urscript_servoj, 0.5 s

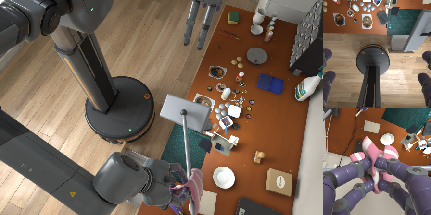R joints -16 119 -9 84 -34 46 42, 678 -527 1252, 46 21 -86, -42 91 -1, 0, tips 22 -15 175, 22 3 174, -22 8 175, -22 -10 175. L joints 124 17 -103 73 -58 97 -35, 569 -60 1427, 0 0 -100, 0 -100 0, 151, tips 22 88 176, 22 -88 176, -22 -88 176, -22 88 176. Torso joints 826. Camera 663 -606 1947, -17 39 -91, 92 39 -1
servoj([-0.2774, 2.0835, -0.1623, 1.4702, -0.5863, 0.7997, 0.7359]) # right
rq_move(255) # right
set_thumb([0.022, -0.015, 0.175]) # right
set_index([0.022, 0.003, 0.174]) # right
set_middle([-0.022, 0.008, 0.175]) # right
set_ring([-0.022, -0.010, 0.175]) # right
servoj([2.1616, 0.2906, -1.8017, 1.2743, -1.0167, 1.6943, -0.6191]) # left
rq_move(0) # left
set_thumb([0.022, 0.088, 0.176]) # left
set_index([0.022, -0.088, 0.176]) # left
set_middle([-0.022, -0.088, 0.176]) # left
set_ring([-0.022, 0.088, 0.176]) # left
set_torso([0.826])

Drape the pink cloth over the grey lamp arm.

servoj([0.1429, 1.8574, -0.6456, 1.6259, -0.4383, 0.5306, 0.3859]) # right
set_thumb([0.022, 0.007, 0.164]) # right
set_index([0.022, -0.028, 0.154]) # right
set_middle([-0.022, -0.026, 0.155]) # right
set_ring([-0.022, 0.025, 0.155]) # right
servoj([2.1610, 0.2906, -1.8025, 1.2739, -1.0180, 1.6933, -0.6198]) # left
